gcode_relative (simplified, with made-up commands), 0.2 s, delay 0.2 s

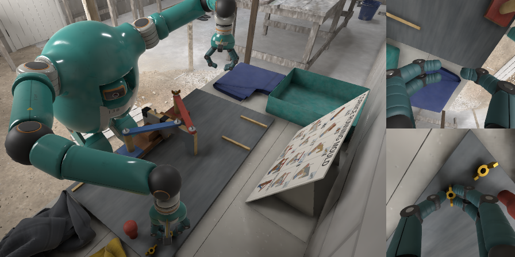R 635 -279 30, -3 -3 -100, -73 -68 4, 9, tips 0 -15 146, 12 11 147, -12 10 147. L 428 305 204, 0 -1 -100, -94 -35 1, 28, tips 0 24 129, 12 -22 131, -12 -22 131. Base. Camera 871 -473 686, -45 59 -67, 81 59 -2

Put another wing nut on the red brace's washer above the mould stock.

T1 G91 G1 X-0.1 Y0.2 Z5.0 A0.0 B0.0 C0.0 S0.0
T2 G91 G1 X0.0 Y0.0 Z0.0 A0.0 B0.0 C0.0 S28.8
